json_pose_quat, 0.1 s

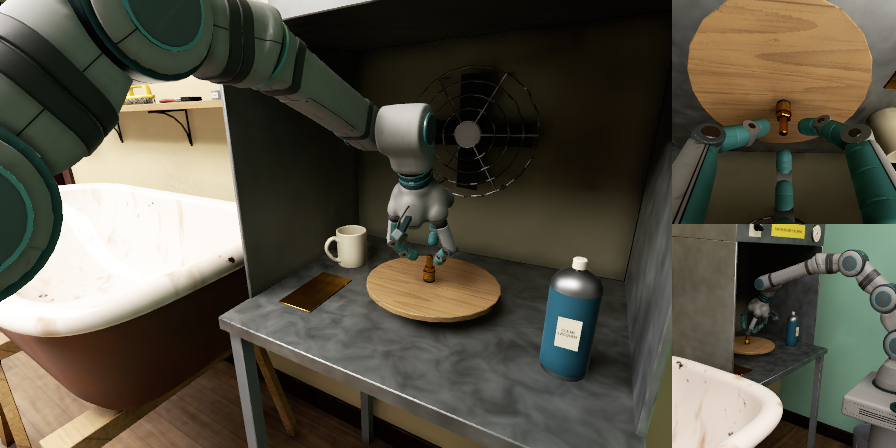R 772 -34 118, 42 1 -91, 42 88 21, 42, tips 0 -31 179, 27 15 179, -27 15 179. Camera 69 -299 431, 77 55 -32, 56 -82 -5
{"arm": {"position": [0.772, -0.034, 0.118], "rotation": [0.208, 0.234, 0.948, 0.058], "gripper": 0.042, "thumb": [0.000, -0.031, 0.179], "index": [0.027, 0.015, 0.179], "middle": [-0.027, 0.015, 0.179]}}

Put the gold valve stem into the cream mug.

{"arm": {"position": [0.780, -0.034, 0.104], "rotation": [0.211, 0.234, 0.947, 0.059], "index": [0.027, 0.016, 0.179], "middle": [-0.026, 0.015, 0.178]}}
